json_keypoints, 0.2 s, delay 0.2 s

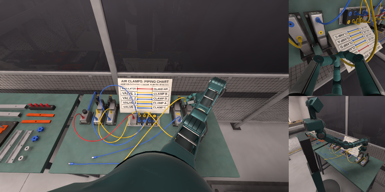R 611 -160 241, 26 56 -78, 30 72 62, 0, tips 0 1 147, 10 6 151, -10 6 151. Base. Head 13 51. Camera 105 17 869, 61 14 -78, 22 -97 0
{"arm": {"points": [579.5, -227.4, 334.9, 608.0, -167.2, 234.5, 614.1, -152.8, 246.9], "thumb": [0.0, 1.0, 146.8], "index": [9.7, 5.6, 151.1], "middle": [-9.7, 5.6, 151.2]}, "base": [0.0, 0.0, 0.000], "head": [0.225, 0.889]}

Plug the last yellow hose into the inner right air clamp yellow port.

{"arm": {"points": [587.3, -224.1, 334.1, 613.3, -171.3, 225.9, 630.9, -133.5, 262.9], "thumb": [0.0, 21.6, 130.0], "index": [-25.2, -14.3, 118.1], "middle": [25.3, -14.4, 118.2]}, "head": [0.227, 0.889]}
